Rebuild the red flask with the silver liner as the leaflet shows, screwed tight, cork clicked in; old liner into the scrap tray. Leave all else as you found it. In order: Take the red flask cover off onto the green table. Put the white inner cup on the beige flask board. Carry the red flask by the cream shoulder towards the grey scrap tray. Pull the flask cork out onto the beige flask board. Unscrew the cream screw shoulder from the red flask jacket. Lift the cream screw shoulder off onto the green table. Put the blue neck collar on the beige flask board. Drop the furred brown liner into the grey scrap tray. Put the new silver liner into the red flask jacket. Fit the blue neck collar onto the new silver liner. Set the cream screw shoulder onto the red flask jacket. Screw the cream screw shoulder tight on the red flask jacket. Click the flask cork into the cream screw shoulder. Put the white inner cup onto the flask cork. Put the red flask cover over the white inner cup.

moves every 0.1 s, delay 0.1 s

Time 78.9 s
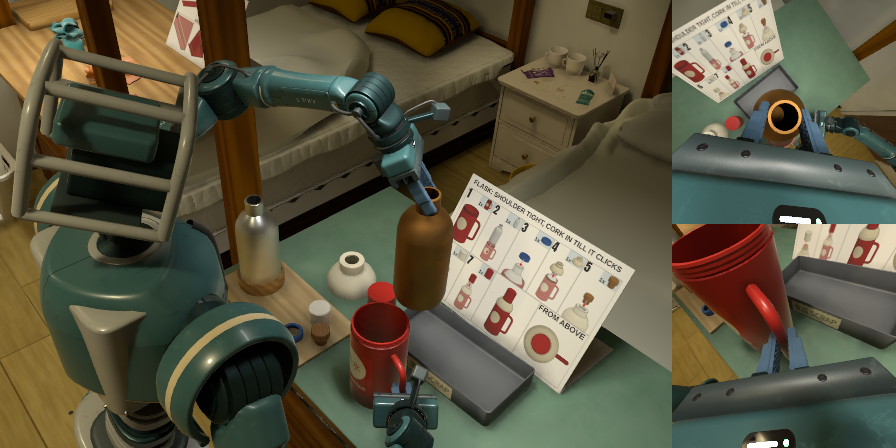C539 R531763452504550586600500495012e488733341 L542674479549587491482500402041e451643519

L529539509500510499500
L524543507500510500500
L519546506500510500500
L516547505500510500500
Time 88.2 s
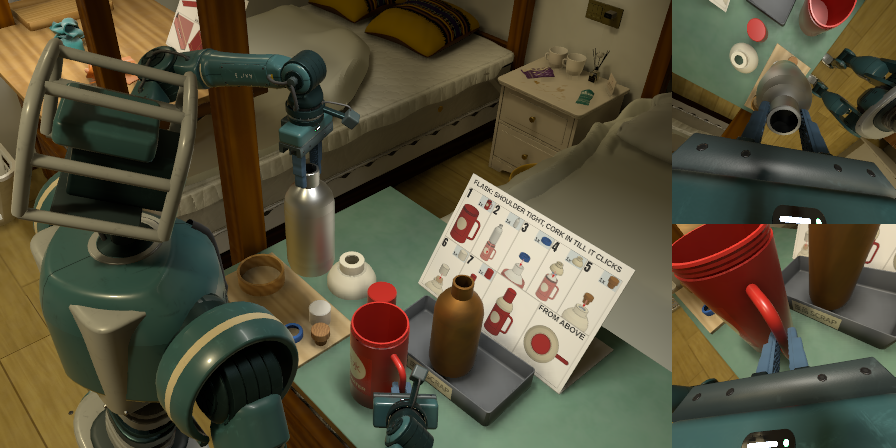C539 R531763452504550586600500495012e488733341 L488684511500600500449500414041e419645543

L534485460
L534487459
L535491459
L535494459
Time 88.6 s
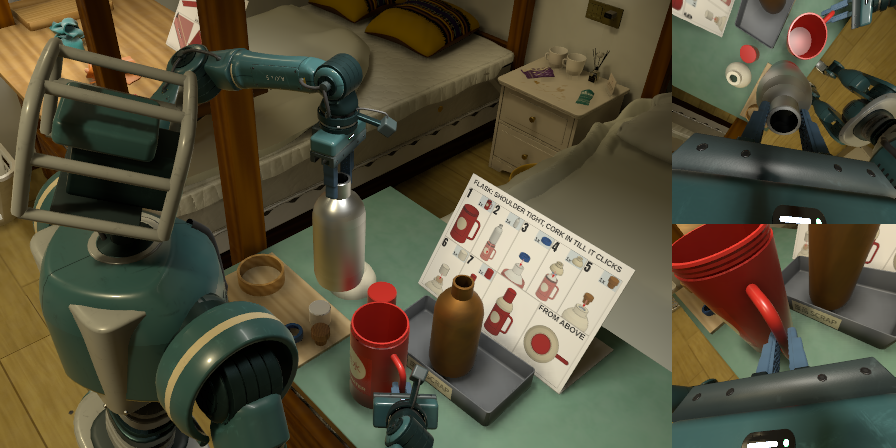C539 R531763452504550587600500495012e488733341 L502678494500600500449500414041e437639531

L535500460500500500500
L533504461
L527508468
L520509478
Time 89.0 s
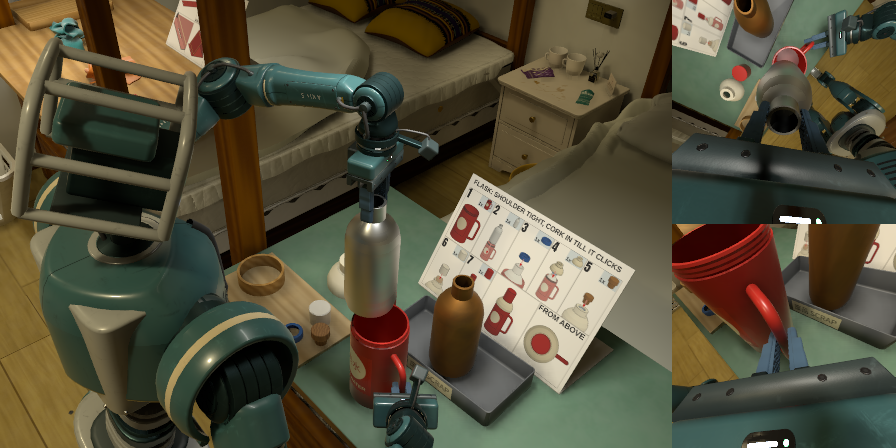C539 R531763452504550587600500495012e488733341 L517678477500600500449500414041e452638515

L510506490
L503501497
hold
hold
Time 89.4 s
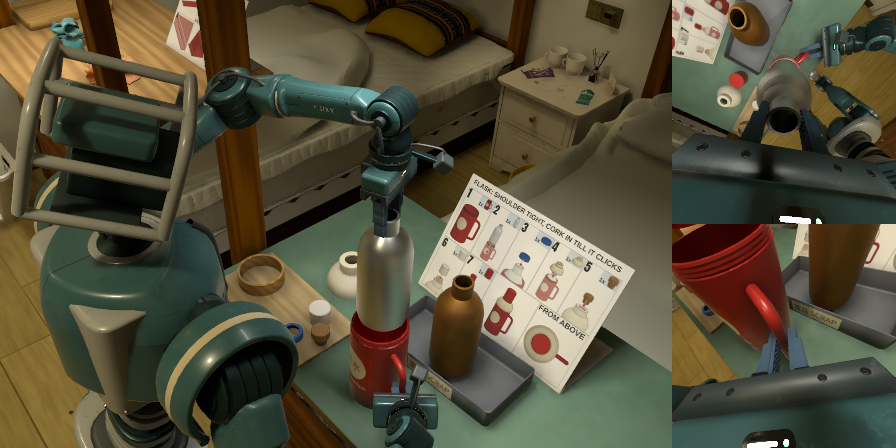C539 R531763452504550586600500495012e488733341 L521680472500600500449500414041e457640509

hold
L500507501
L500515501
L500525500
L500531500
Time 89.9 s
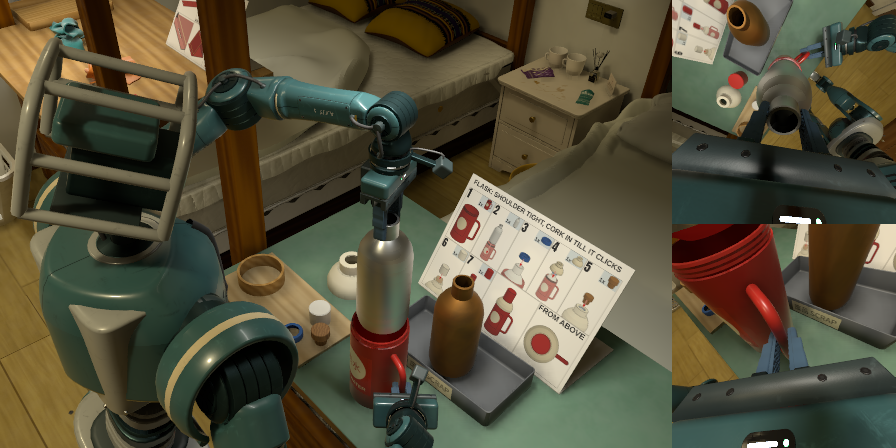C539 R531763452504550587600500495012e488733341 L521684473500600500449500414041e457641510

L499538500
L500542500e502516507
L500544499
L500543500
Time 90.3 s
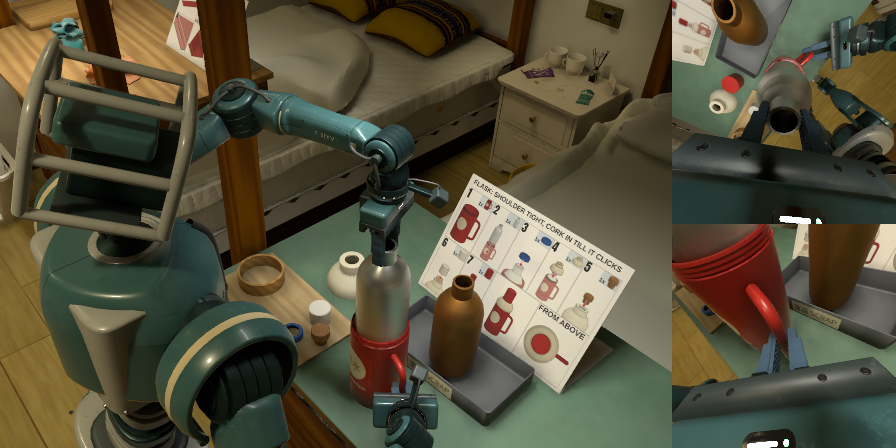C539 R531763452504550587600500495012e488733341 L521699473500600500449500414041e458648513

L500544500
L500543500
L500540499
L500535499
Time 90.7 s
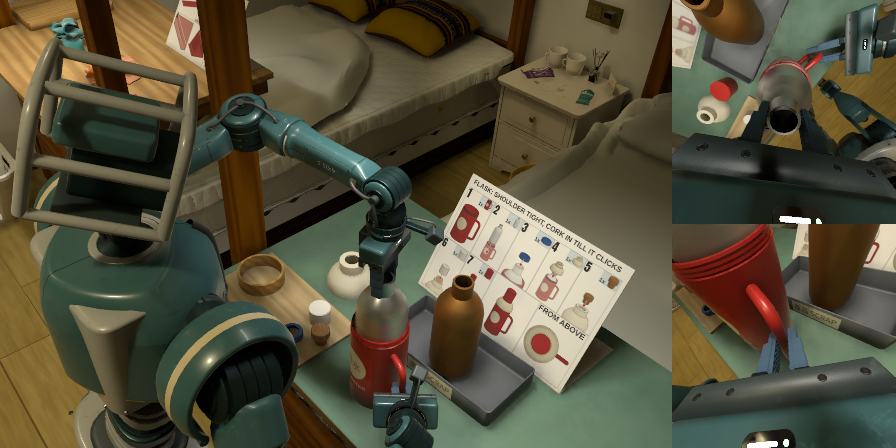C539 R531763452504550587600500495012e488733341 L521719473500600500449500414041e460657515

L500526499
L500517500
L500508500
hold
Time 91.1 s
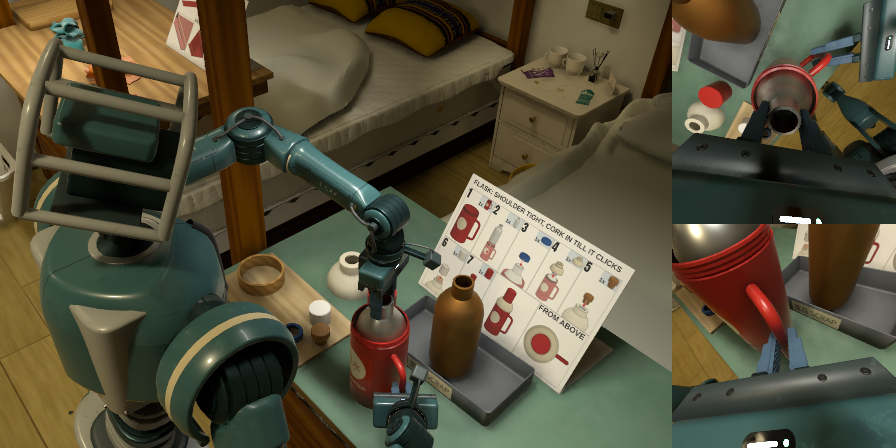C539 R531763452504550587600500495012e488733341 L521731473500600500449500414041e461663515

hold
L500502500499500500516
hold
hold
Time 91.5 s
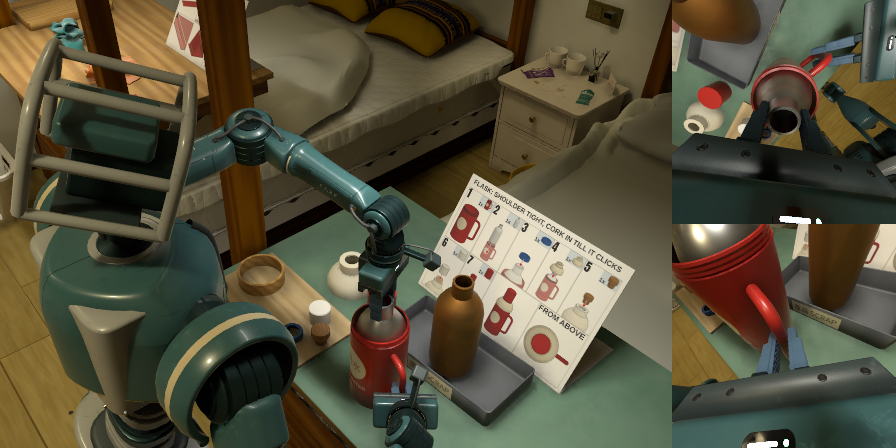C539 R531763452504550587600500495012e488733341 L521731472500600500449500414046e461663515

L500502500500500500500
hold
L500500500
L500492500
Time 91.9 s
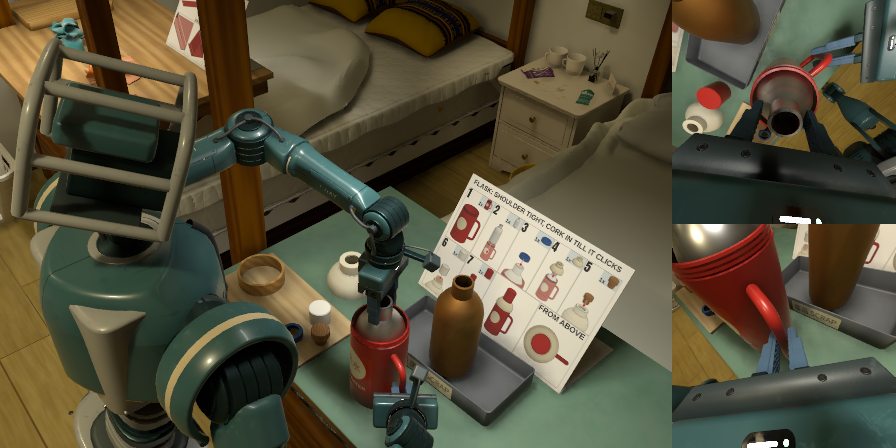C539 R531763452504550587600500495012e488733341 L521732473500600500449500414057e461663516

L500478500
L495469504500498500512
L487469511500494500500
L477484518500490500500
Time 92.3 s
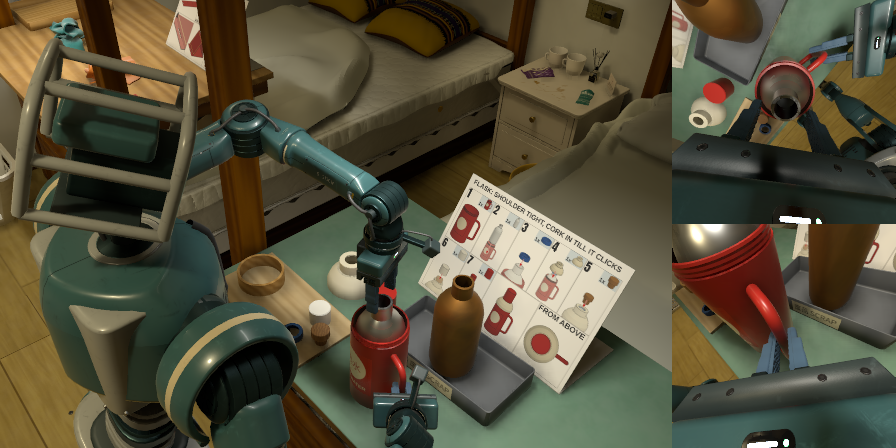C539 R531763452504550587600500495012e488733341 L519722474500600500451500413066e460659516

L469506524500488500500
L465525526500487501500
L465534525500486501500e475508527
L468538523500486501500e477510523
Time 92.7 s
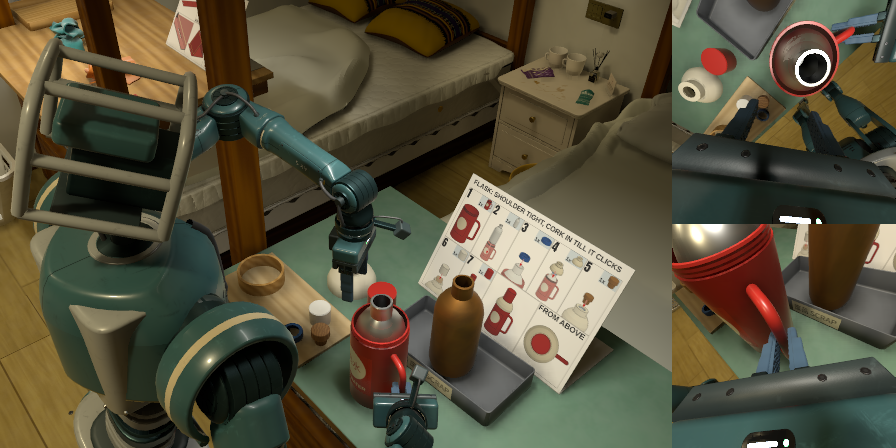C539 R531763452504550587600500495012e488733341 L506726483500600500467500405069e450657528

L470539522500486500500
L471541521500486500500
L472542521500486500500
L473542520500486501500
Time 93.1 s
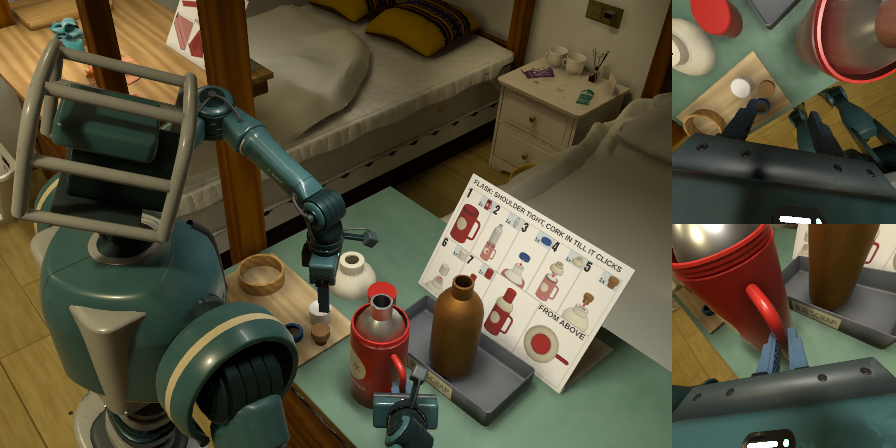C539 R531763452504550587600500495012e488734341 L493743493501600500488500401069e440663537

L473542520500486501500
L473542520500486500500
L473542520500486500500
L476537518500488500500e481516509
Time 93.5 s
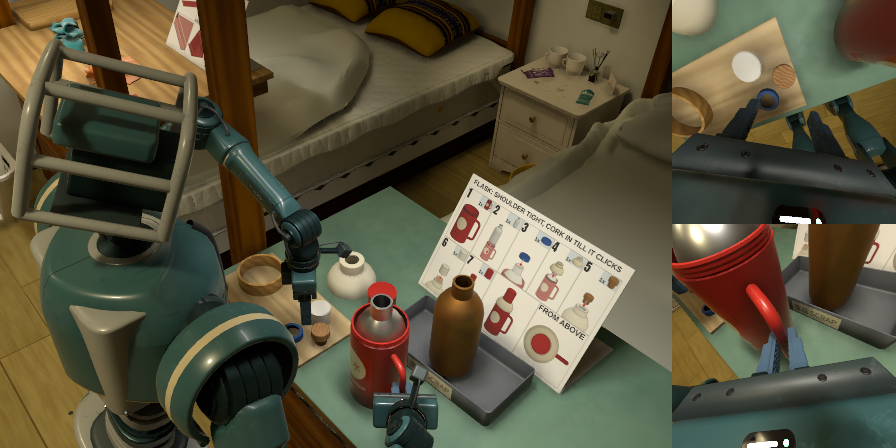C539 R531763452504550587600500495012e488734341 L481761501500600500509500400069e431672543

L480528515500490500500e485512506
L487517510500494500500e489508504
L494507504e495502502
hold
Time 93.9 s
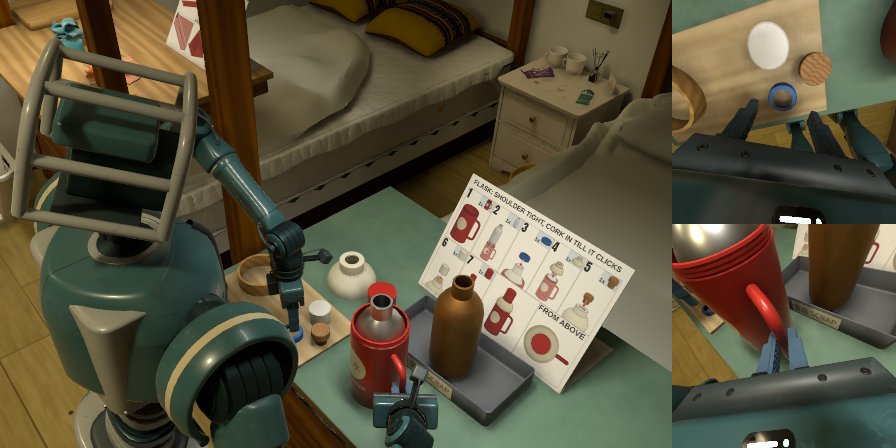C539 R531763452504550587600500495012e488733341 L474772506500600500521500402069e424678546

L501499500500500500500
hold
L500500500
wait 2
L501514500
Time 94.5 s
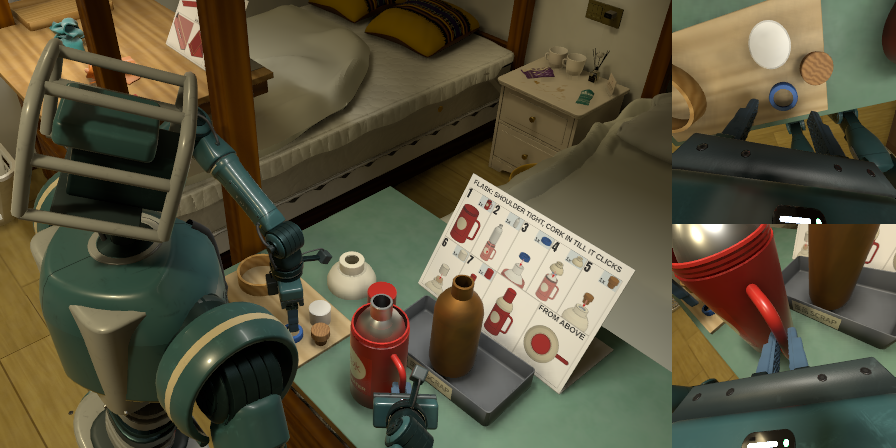C539 R531763452504550587600500495012e488733341 L474772506500600500521500402069e424677546

L501527500
L501532500
L501527500500500500460
L500518500500500500460
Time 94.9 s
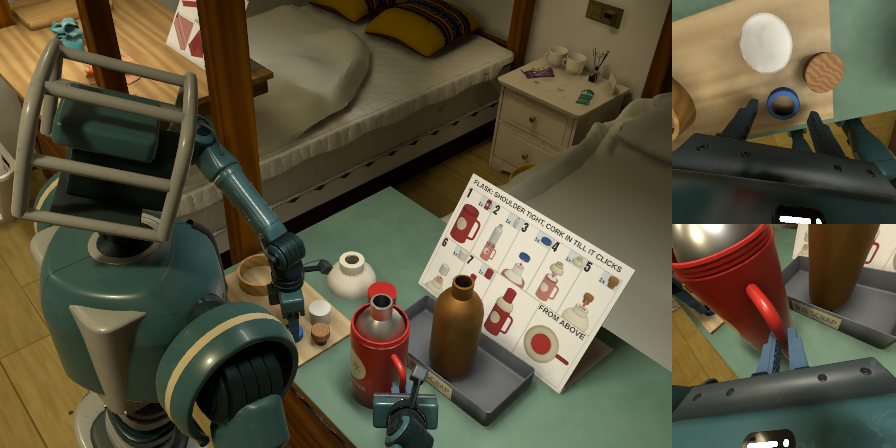C539 R531763452504550587600500495012e488733341 L474781507500600500521500402069e426683545

L500509500500500500460
L500503501500500499460
L500501500500500499490
L500501500500500500490
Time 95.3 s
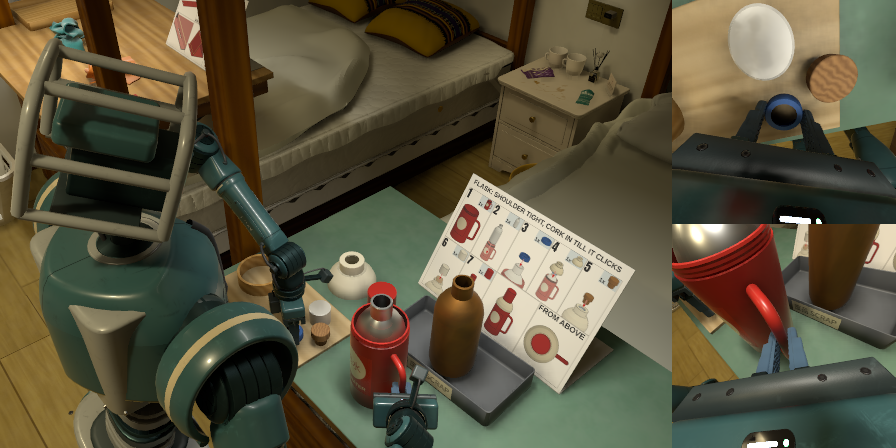C539 R531763452504550587600500495012e488733341 L474785507500600500521500402049e427686544

L500501500500500500490
hold
hold
hold
L500488500
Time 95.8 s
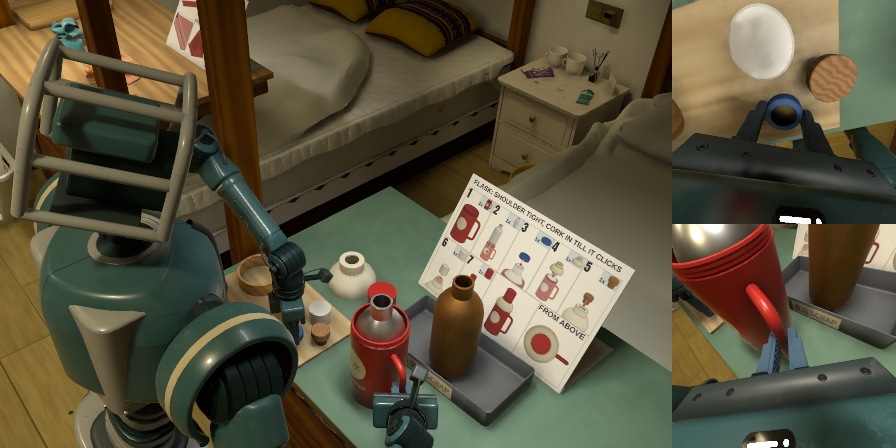C539 R531763452504550587600500495012e488733341 L474785507500600500521500402048e427686544

L500476500
L500471501e495480505
L500475501
L500485500
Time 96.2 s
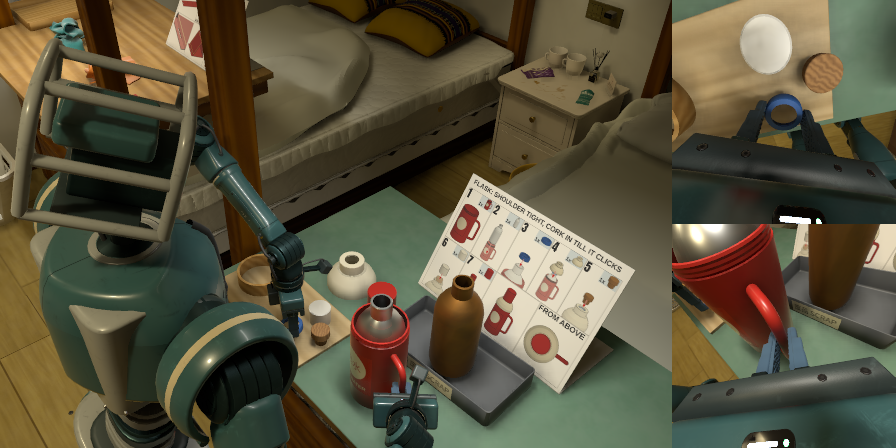C539 R531763452504550587600500495012e488733341 L474778507501600500521500402048e425681545

hold
L500500500
hold
L501498500501499500500
L503487497501497499500
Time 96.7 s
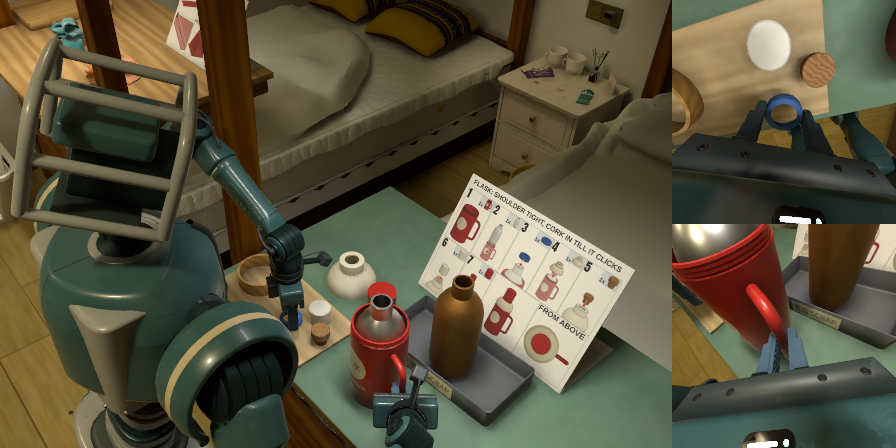C539 R531763452504550587600500495012e488733341 L474774507500600500521500402048e425679546

L507475493501495497500
L514466487501492496500
L520461481501490495500
L522459478501489495500e517479492
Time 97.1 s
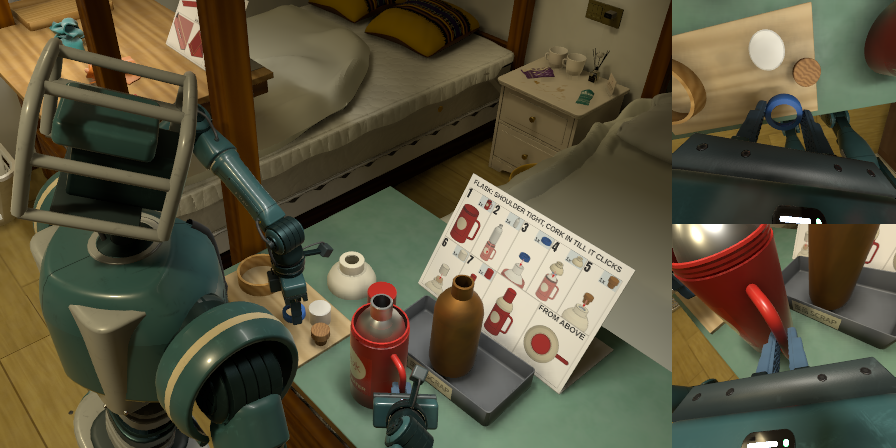C539 R531763452504550587600500495012e488733341 L477765504504600501528500404048e425675546

L522459478502489495500
L523459478502489495500
L523459478502489495500
L523460478502489495500
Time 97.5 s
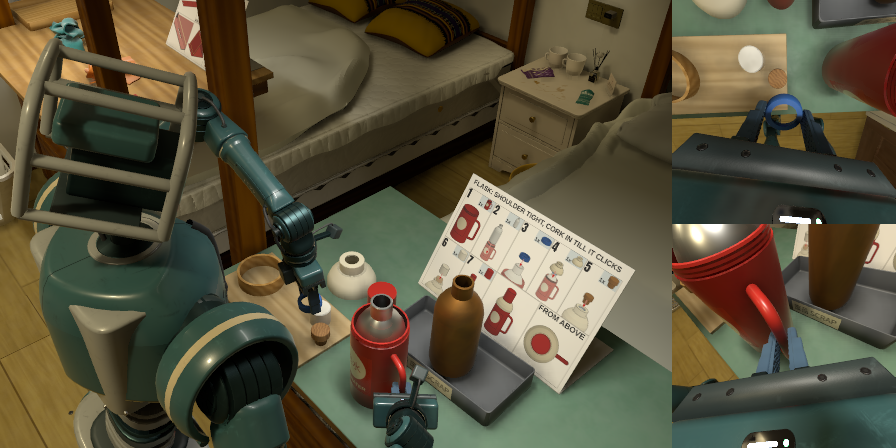C539 R531763452504550587600500495012e488733341 L487747494511599506543500410048e433666542

L522460478503489495500
L523460478503489495500e522475479
L524461477503489496500
L525463476503489496500
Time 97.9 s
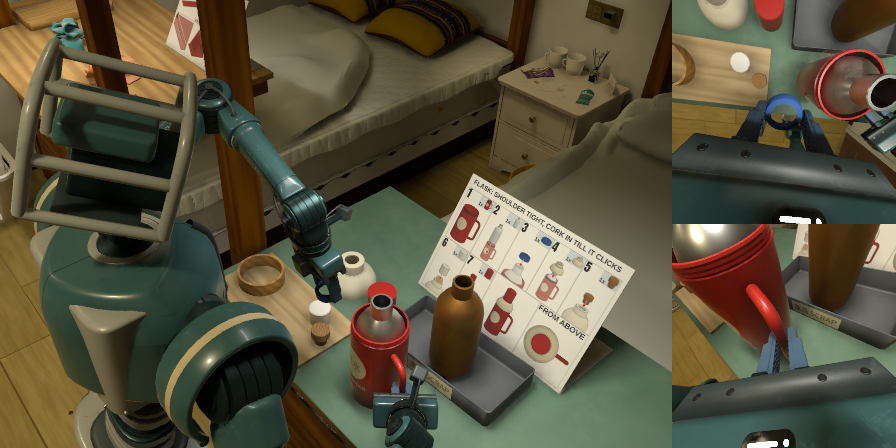C539 R531763452504550587600500495012e488733341 L497730485517598512557500418048e442657535

L526466474504490496500
L529476472504490495500
L529489471504490496500
L523503476503491497500
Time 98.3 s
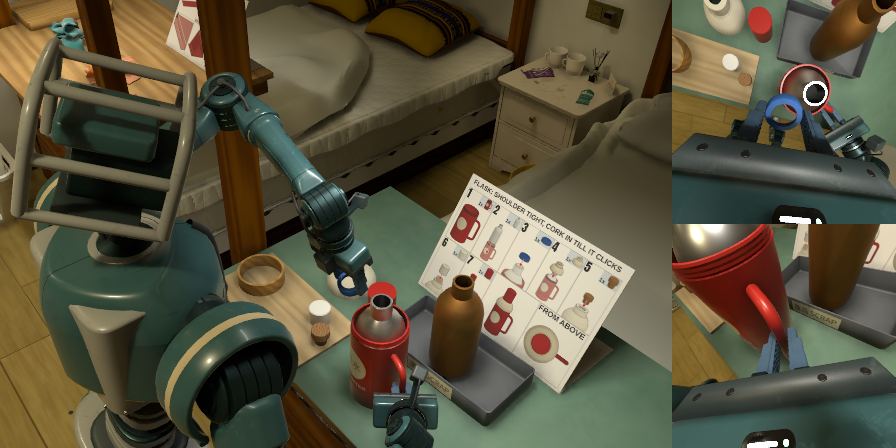C539 R531763452504550587600500495012e488733341 L508716474521596521570500428048e453649521

L516511484502494497500
L508510493501497498500
hold
hold
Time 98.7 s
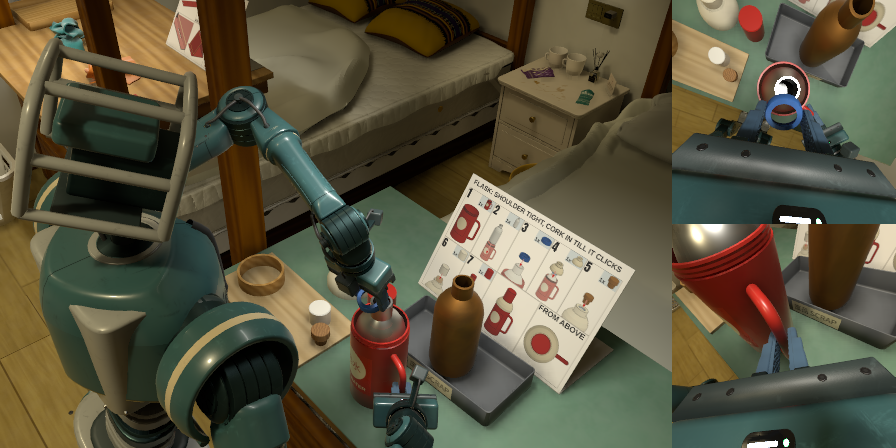C539 R531763452504550587600500495012e488733341 L515718467522594526576500435048e460650511

hold
hold
L507506509
L513511516
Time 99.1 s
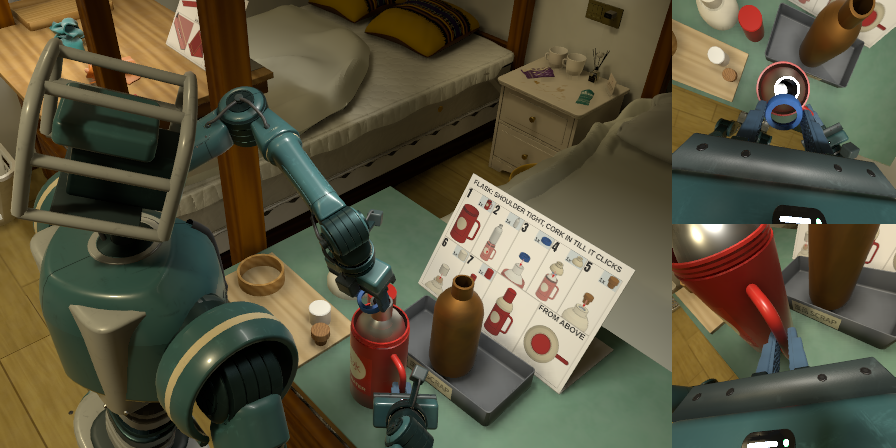C539 R531763452504550587600500495012e488733341 L515718467522594526576500435048e460650511

L512511513
L506509506
L503505503
L503502503
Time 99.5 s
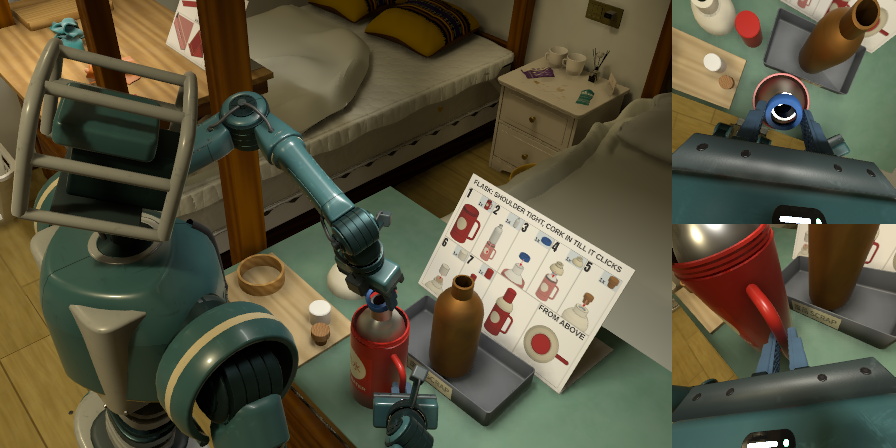C539 R531763452504550587600500495012e488733341 L519723472522594526576500435048e460653513

L503501504
L503501504
L502501502498500502500
L501501501495500504500
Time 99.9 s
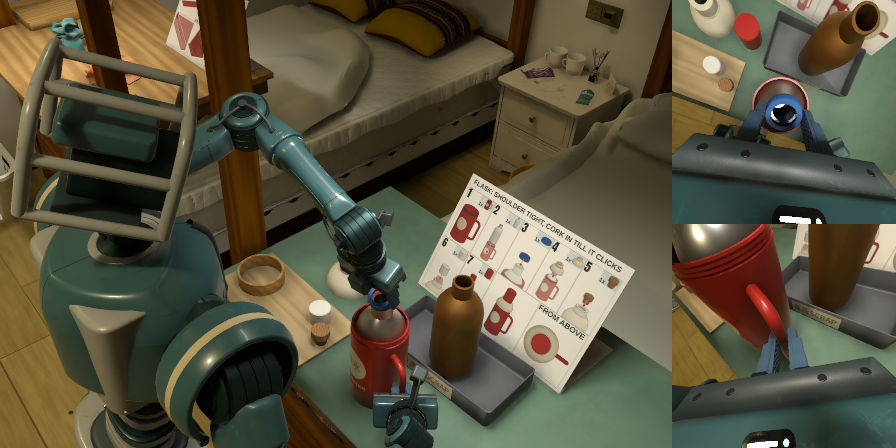C539 R531763452504550587600500495012e488733341 L521723473522594526576500435048e460654513

L501502501493500505500
L501503501492500507500
L501504500491500508500
L500504500490500508500
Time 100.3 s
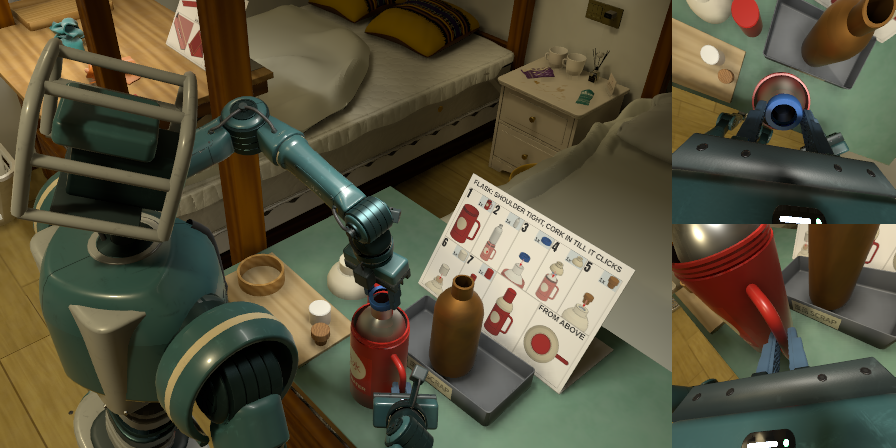C539 R531763452504550587600500495012e488733341 L521724473513598515576500435048e460657515

L499504500491500508500
L499504500493500507500
L500504499495500505500
L500505499496500503500
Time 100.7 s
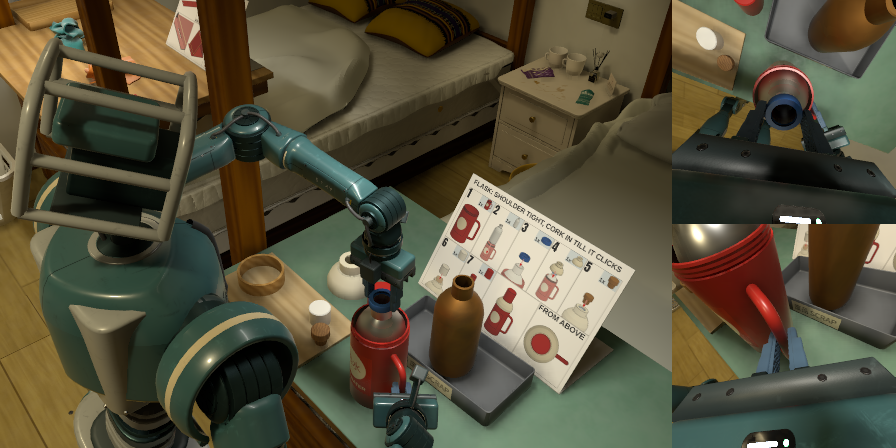C539 R531763452504550587600500495012e488733341 L520726473502600503576500435048e460662516

hold
hold
hold
L500501500500500501516
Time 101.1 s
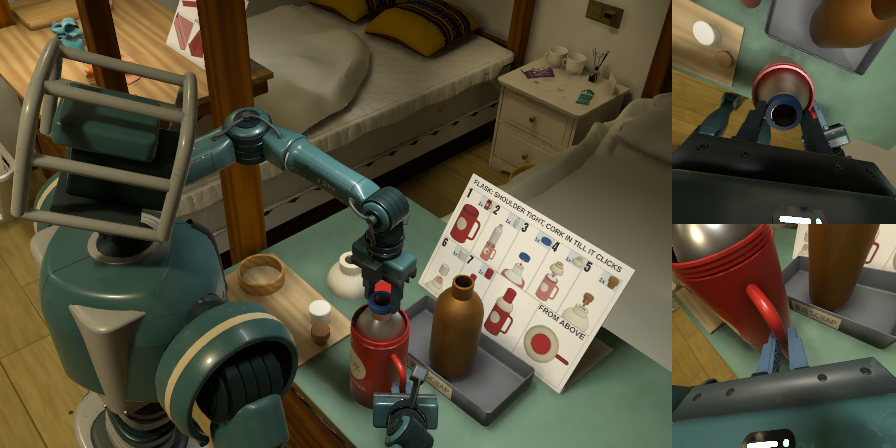C539 R531763452504550587600500495012e488733341 L520727473500600500576500435048e460663516

hold
hold
hold
L500492502500500500514
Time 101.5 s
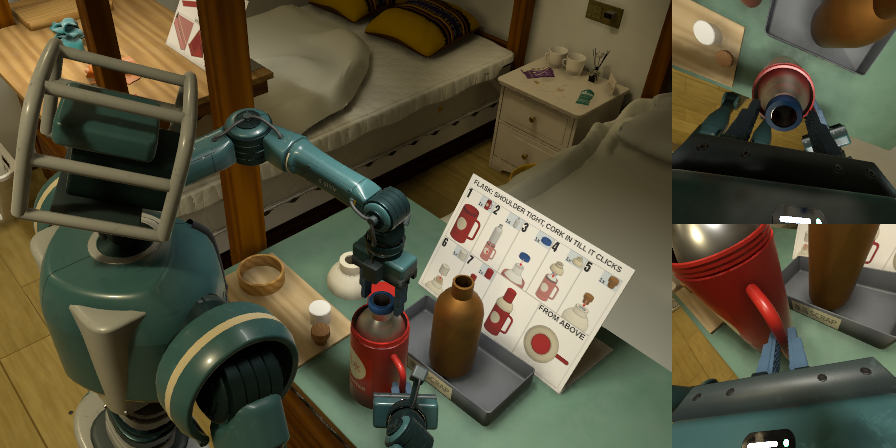C539 R531763452504550587600500495012e488733341 L520727473500600500576501435064e461663516

L499478506500499500500
L498475518500498499500
L495485537500496499500
L493500551500495500500
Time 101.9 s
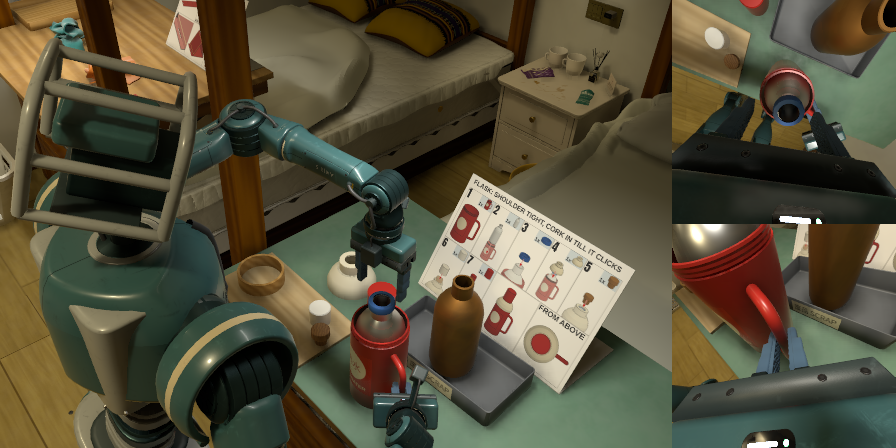C539 R531763452504550587600500495012e488733341 L520719478501600500578500437078e459660518

L492512554500495501500
L493521552500495501500
L493526550500494500500
L493529549500494500500
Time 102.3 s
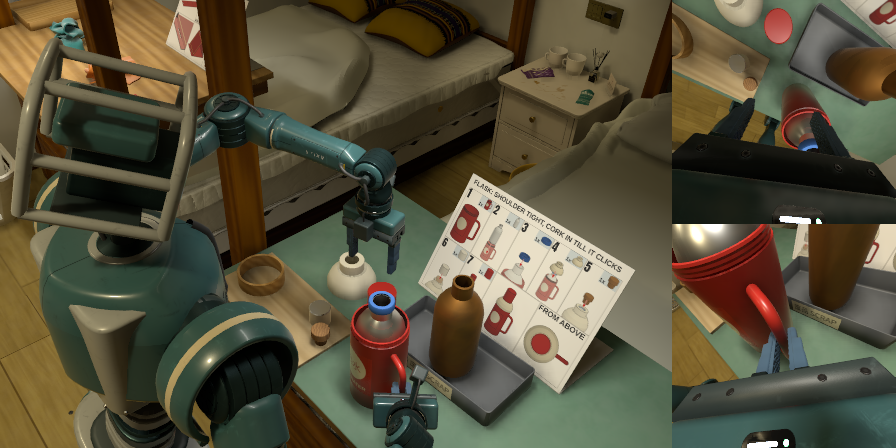C539 R531763452504550587600500495012e488733341 L516725500500600500582500443078e449662529

L493531548500495500500
L494532546501495500500
L494534545501495500500
L494535545500495500500
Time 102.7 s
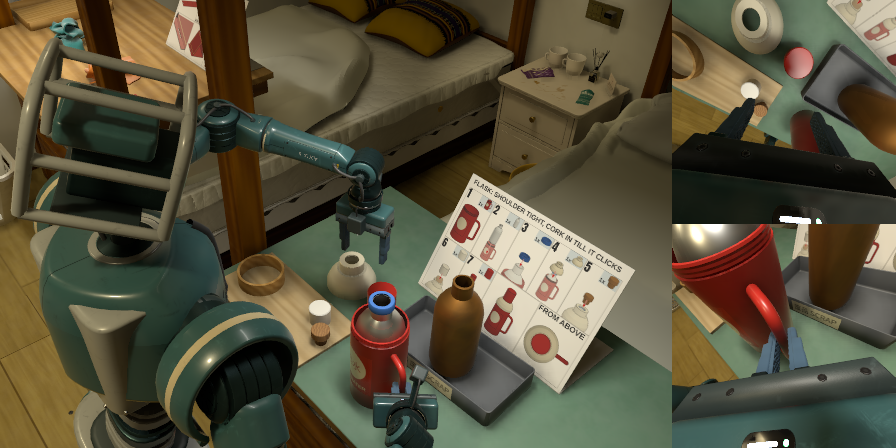C539 R531763452504550587600500495012e488733341 L513738520500600500586500450078e442669536

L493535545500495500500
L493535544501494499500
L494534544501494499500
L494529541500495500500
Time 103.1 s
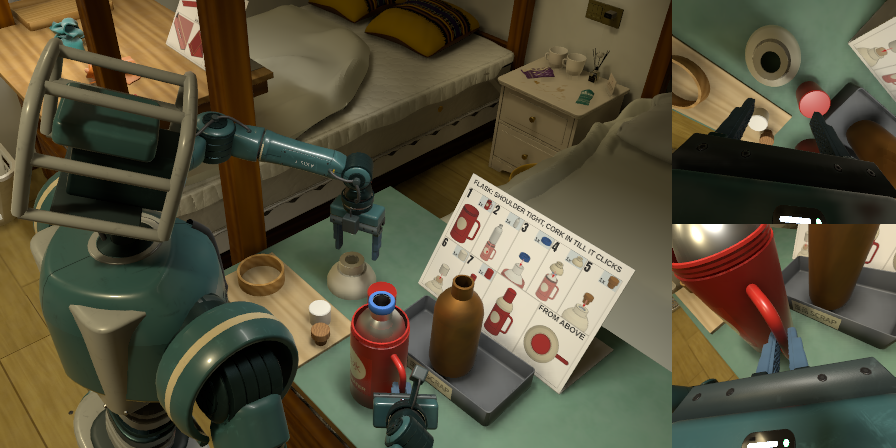C539 R531763452504550587600500495012e488733341 L510753539500600500590500457078e438678539

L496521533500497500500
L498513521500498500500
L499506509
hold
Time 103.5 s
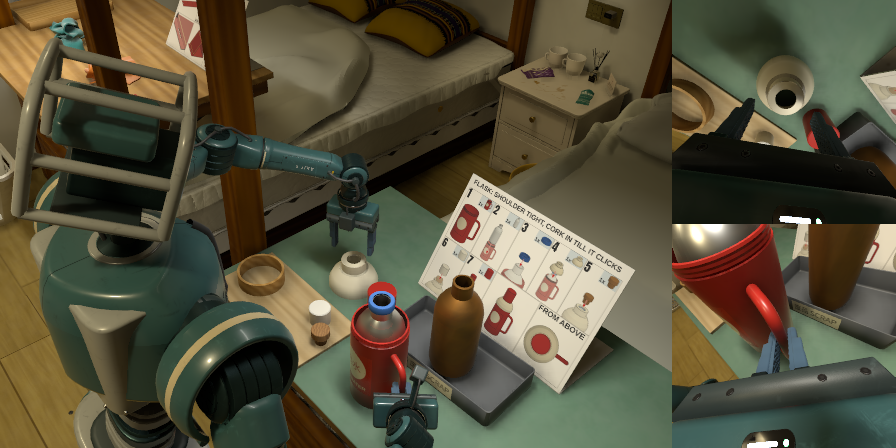C539 R531763452504550587600500495012e488733341 L508761551500600499592500461078e438684538

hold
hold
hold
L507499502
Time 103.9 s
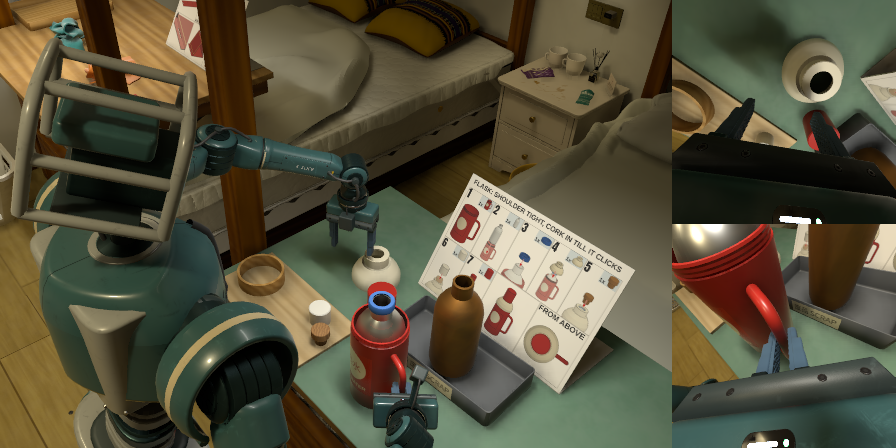C539 R531763452504550587600500495012e488733341 L508761551500600500592500461078e438684538

L513499504
L514500503501500500500
L511500503
L507500502
